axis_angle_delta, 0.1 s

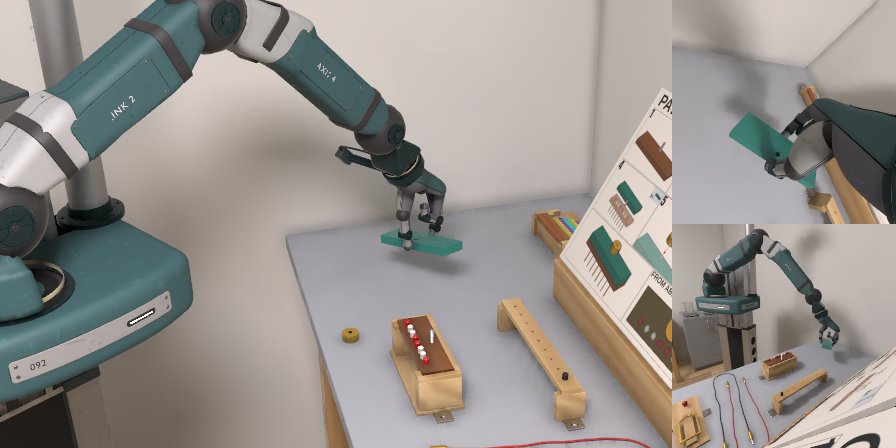R 76 666 95, 2 -10 -99, 2 99 -10, 25, tips 15 19 124, 15 73 125, 6 44 63. Base. Camera 1064 -379 837, -67 59 -44, 68 73 -6

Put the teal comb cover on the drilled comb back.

position: -0.2 0.1 1.7; rotation: -0.40 -0.40 0.83 8.4; gripper: 0.9; thumb: 0.1 1.1 -0.2; index: 0.1 -1.2 -0.2; middle: 0.0 0.0 0.0
base: 0.0 0.0 0.0
